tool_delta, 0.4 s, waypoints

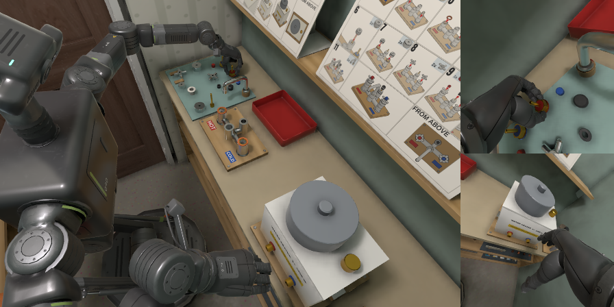R -4 598 115, 0 100 0, 99 0 17, 96, tips 15 -12 123, 21 106 124, 4 106 125, -13 107 122, -28 104 102. L -5 796 1007, 0 100 0, -96 0 -28, 22, tips 15 -24 124, 24 -61 125, 6 -61 125, -10 -40 60, -21 -39 55. Base. Camera 834, -2 82 57, 100 2 0

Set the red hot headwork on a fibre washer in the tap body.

R500500500500500500500t500500500 L505502462500500490485t502478494i498510497m500510496r500499497l500499497 B500500500
